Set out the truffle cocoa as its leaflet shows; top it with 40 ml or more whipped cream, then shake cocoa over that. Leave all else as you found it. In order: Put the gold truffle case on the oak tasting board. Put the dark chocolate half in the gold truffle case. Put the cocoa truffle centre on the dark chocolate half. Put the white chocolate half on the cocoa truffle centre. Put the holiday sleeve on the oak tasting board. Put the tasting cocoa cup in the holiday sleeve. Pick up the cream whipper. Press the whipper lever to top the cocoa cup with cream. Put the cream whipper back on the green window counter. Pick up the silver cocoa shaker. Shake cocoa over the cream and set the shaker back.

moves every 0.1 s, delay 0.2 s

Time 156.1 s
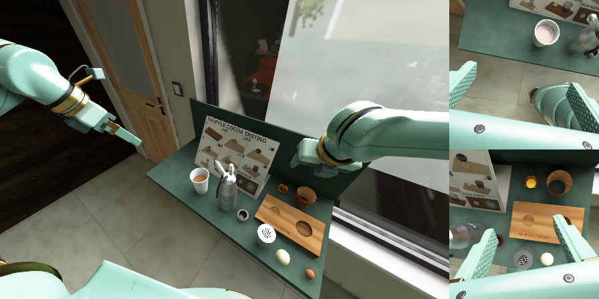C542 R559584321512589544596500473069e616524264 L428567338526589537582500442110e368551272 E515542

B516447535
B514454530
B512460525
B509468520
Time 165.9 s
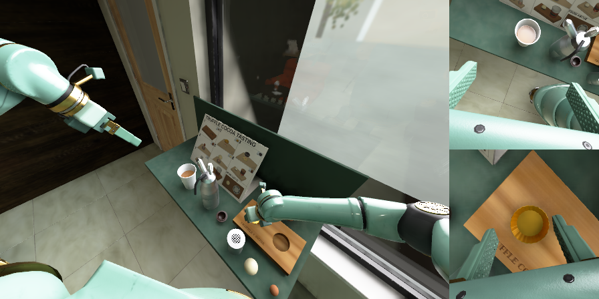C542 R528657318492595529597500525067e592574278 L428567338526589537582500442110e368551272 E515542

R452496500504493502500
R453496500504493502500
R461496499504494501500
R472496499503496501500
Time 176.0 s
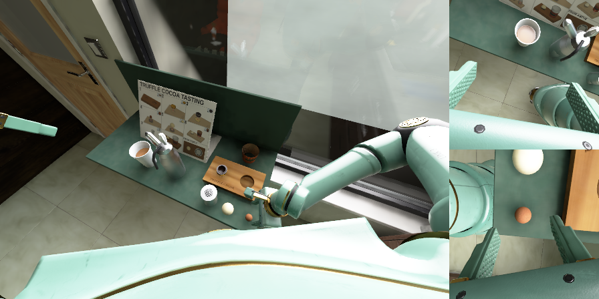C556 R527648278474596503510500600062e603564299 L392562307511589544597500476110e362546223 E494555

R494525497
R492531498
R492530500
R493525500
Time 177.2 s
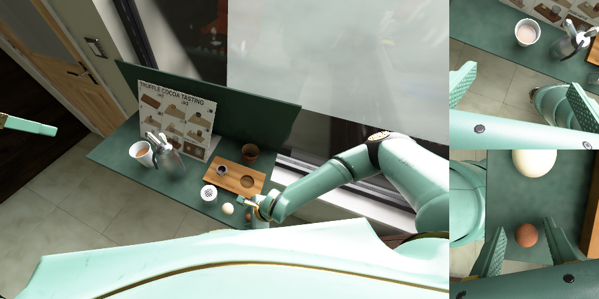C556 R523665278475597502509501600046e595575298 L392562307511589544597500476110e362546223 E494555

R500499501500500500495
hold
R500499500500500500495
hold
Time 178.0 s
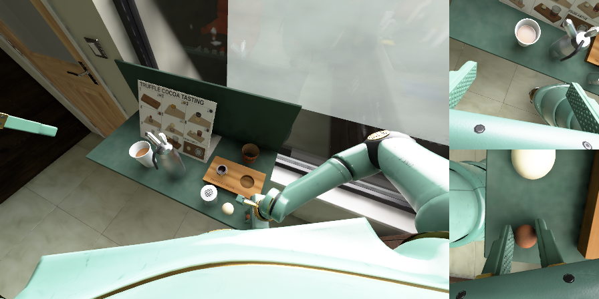C556 R523664278475597502509501600027e595574299 L392562307511589544597500476110e362546223 E494555

R500500500500500500495
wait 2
R499488503
R497477507500501500500
R493477517500506500500
R488483527500512500500
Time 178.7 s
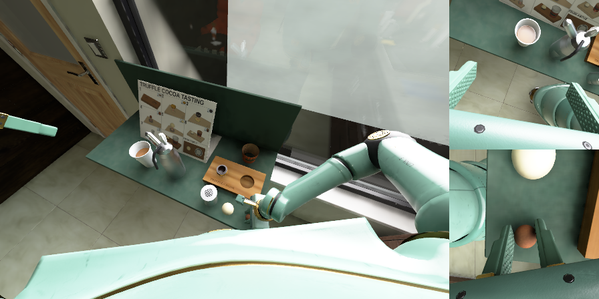C556 R522663278474597502509501600026e595573299 L392562307511589544597500476110e362546223 E494555

R483487537500516500500
R480489544500518500500
R479489548500519500500
R479489549500520501500
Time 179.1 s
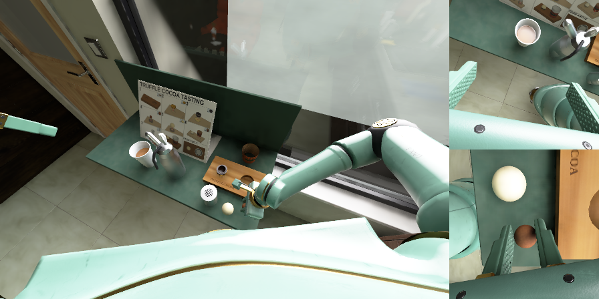C556 R518655289475597506524501597026e593568303 L392562307511589544597500476110e362546223 E494555

R479489548500519501500
R480490546500518500500e480496509
R483492539501516500500
R487494529501512500500
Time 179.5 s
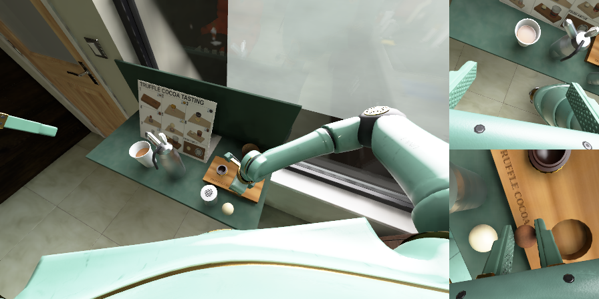C556 R509651309477597512550501587026e585564308 L392562307511589544597500476110e362546223 E494555

R493496516501506500500
hold
hold
hold
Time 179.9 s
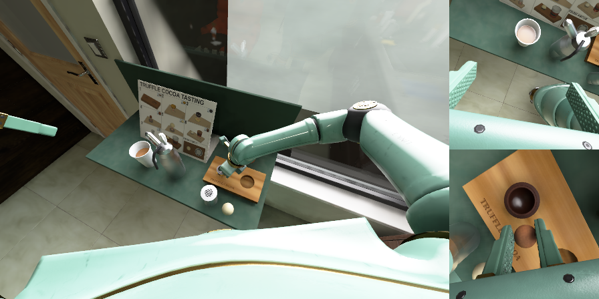C556 R503648322480597516564500576026e579563311 L392562307511589544597500476110e362546223 E494555

hold
hold
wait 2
R492501508
R483504516
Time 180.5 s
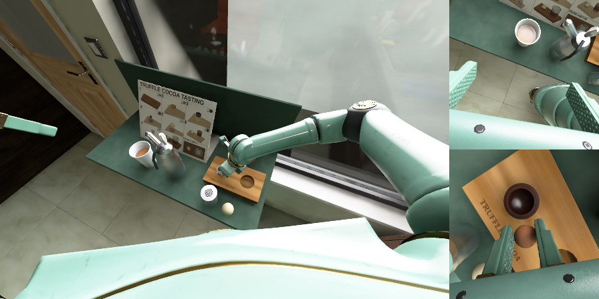C556 R503648322480597516564500577026e579563311 L392562307511589544597500476110e362546223 E494555

R481508516
R486512512
R493512506
R498510502
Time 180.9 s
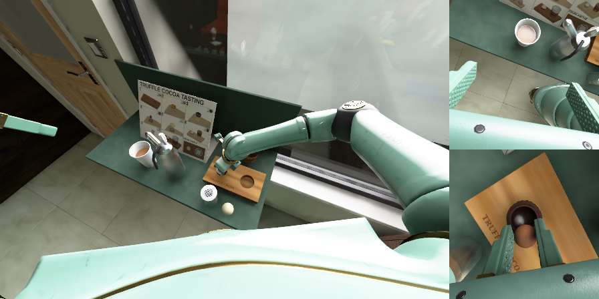C556 R497651327481597516564500577026e571565311 L392562307511589544597500476110e362546223 E494555

hold
R500502500
hold
hold
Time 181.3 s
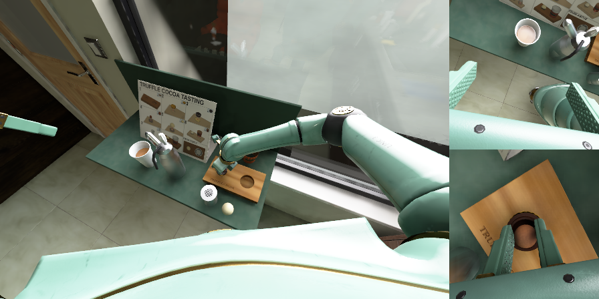C556 R496655329480597516564500577026e570567311 L392562307511589544597500476110e362546223 E494555

hold
hold
R500499500
R500498500
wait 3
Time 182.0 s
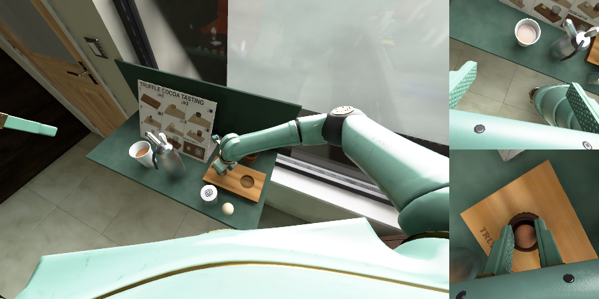C556 R496655329480597516564500577026e570567311 L392562307511589544597500476110e362546223 E494555

R500500500500501500516
hold
hold
hold
hold
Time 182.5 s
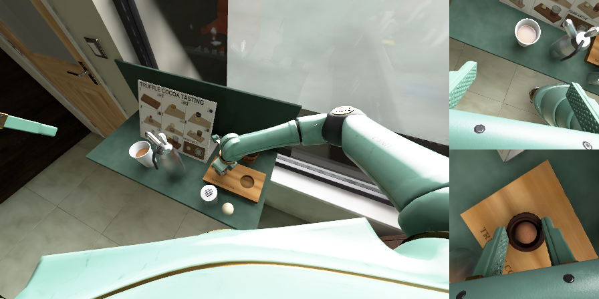C556 R496655329480597517565500576042e570567311 L392562307511589544597500476110e362546223 E494555

hold
R505484494500499500524
R510471486
R516474472501496502500
R519486457501492503500
R521496447502490503500
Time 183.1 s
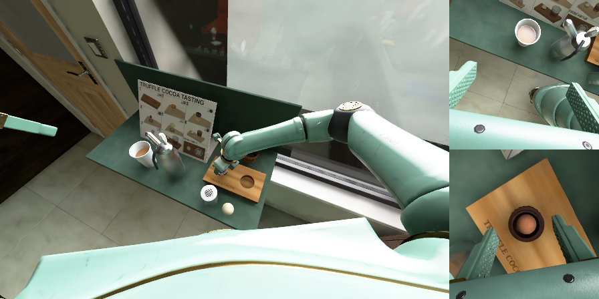C556 R498647325480596517564500577066e577562311 L392562307511589544597500476110e362546223 E494555

R519502445502489503500
R514507444502490503500
R509511445502491503500
R503512453501492503500
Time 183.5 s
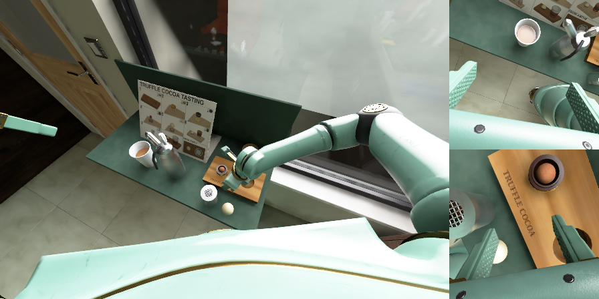C556 R505645306473595516554501584066e586564308 L392562307511589544597500476110e362546223 E494555

R499511463501494502500
R499507479501496501500
R499502492
hold
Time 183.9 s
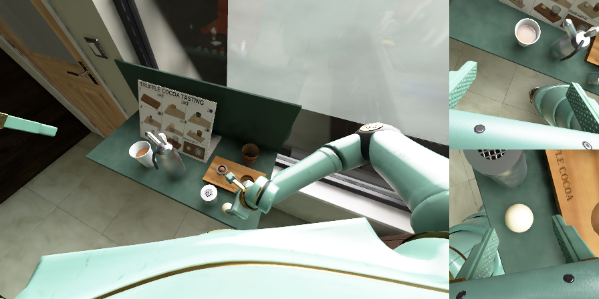C556 R508650287468593515544500590066e589573303 L392562307511589544597500476110e362546223 E494555

hold
R497512502
R493524504499501500500
R490530505
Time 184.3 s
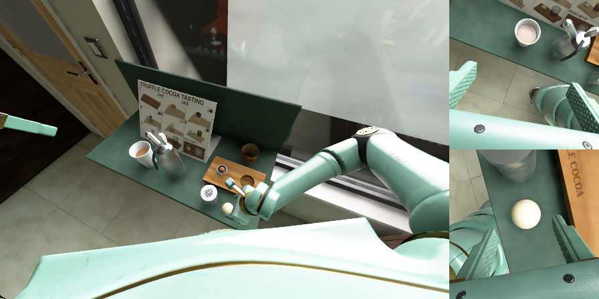C556 R507651285467593515542500591066e588576302 L392562307511589544597500476110e362546223 E494555

R489530505
R491525504
R495517502
R498508501
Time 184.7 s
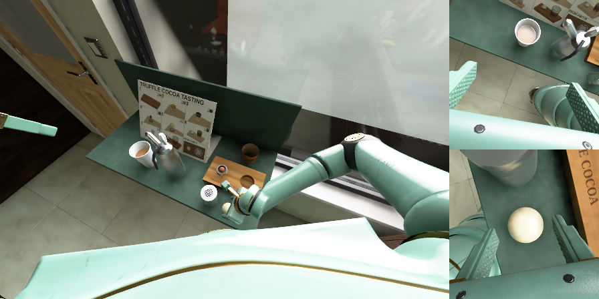C556 R503664287468594514543501590066e582581300 L392562307511589544597500476110e362546223 E494555

hold
hold
R499501500500500500495
hold
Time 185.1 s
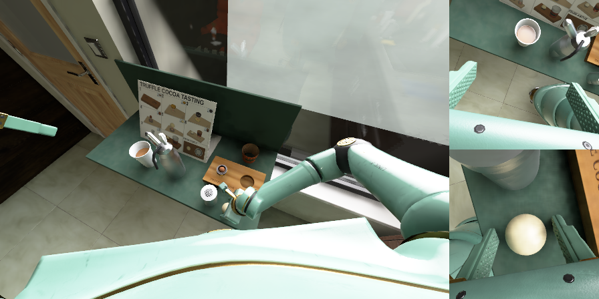C556 R502667287467593515543501590066e581582300 L392562307511589544597500476110e362546223 E494555

R498501499500500500495
hold
R498501499500500500495
hold
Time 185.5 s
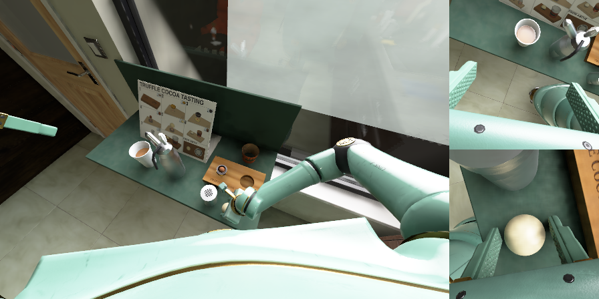C556 R502667288468593515543500590058e581582300 L392562307511589544597500476110e361546223 E494555

R499501500500500501495
hold
R499501500500500500495
hold
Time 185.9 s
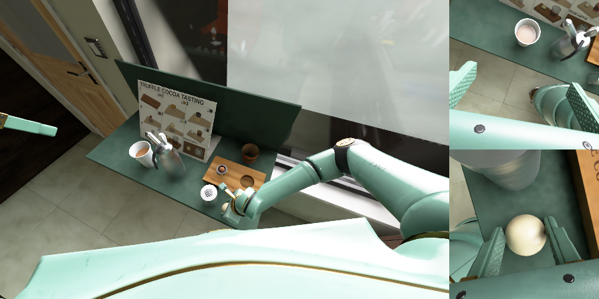C556 R502667287468593516543500590049e581583300 L392562307511589544597500476110e362546223 E494555

R499501500499500500495
hold
hold
R502488501
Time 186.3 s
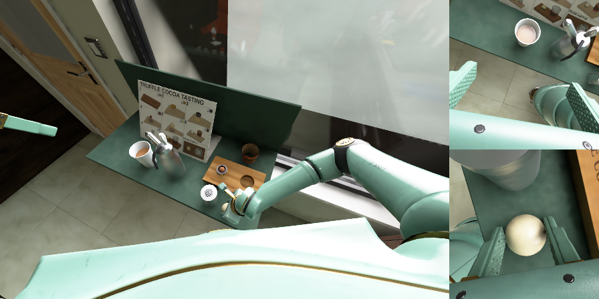C556 R502667287468594515543500590048e580583300 L392562307511589544597500476110e362546223 E494555

R507475503500500501500
R518469509500504500500
R526471516500509500500
R520477530500513500500
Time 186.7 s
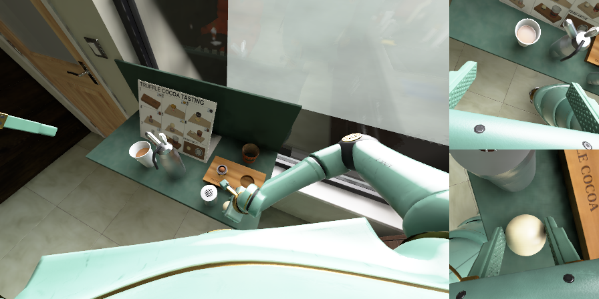C556 R504660288468593515544501590048e583580301 L392562307511589544597500476110e362546223 E494555

R508483544500515500500
R495489551500515500500
R488493551500513500500
R487496543500511500500
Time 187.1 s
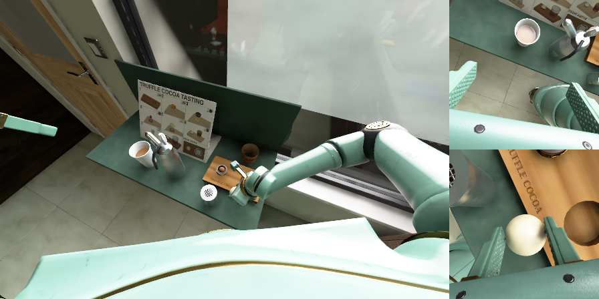C556 R509651305472593522562501578048e590570304 L392562307511589544597500476110e362546223 E494555

R490496532501508500500
R494497518501504500500
hold
hold
